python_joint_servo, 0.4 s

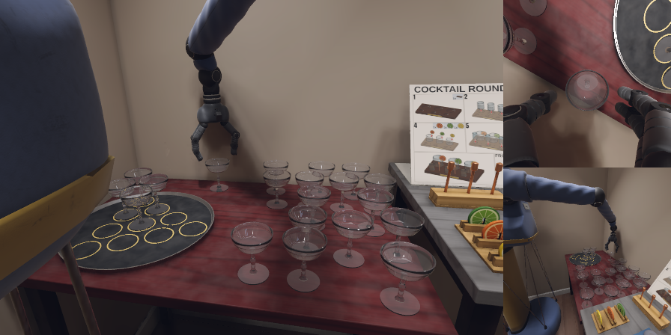R joints 90 1 -120 51 -65 18 25, 963 30 143, 0 -1 -100, -49 87 -1, 103, tips 0 -64 177, 15 62 178, -15 62 178. Torso joints 812. Camera -13 -315 446, 92 20 -34, 21 -98 -3
arm.servo_j([1.569, 0.018, -2.098, 0.897, -1.142, 0.306, 0.442])
arm.gripper.move(0.103)
arm.move_thumb(0.000, -0.064, 0.177)
arm.move_index(0.015, 0.062, 0.178)
arm.move_middle(-0.015, 0.062, 0.178)
torso.move(0.812)

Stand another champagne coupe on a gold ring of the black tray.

arm.servo_j([1.536, 0.011, -2.105, 0.871, -1.123, 0.293, 0.433])
arm.gripper.move(0.093)
arm.move_thumb(0.000, -0.059, 0.177)
arm.move_index(0.015, 0.056, 0.178)
arm.move_middle(-0.015, 0.056, 0.178)
